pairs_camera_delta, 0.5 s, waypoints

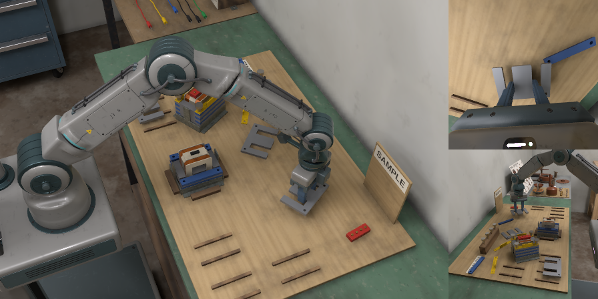R 210 107 1333, 2 65 76, 61 -61 51, 38. Base. Camera 1138, -1 -66 -76

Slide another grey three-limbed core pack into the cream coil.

position x=-188 y=-27 z=-19 rotation rx=+0.2 ry=+14.3 rz=+17.6 grip=-10 | base forward=+0 left=+0 turn_left=+0.0
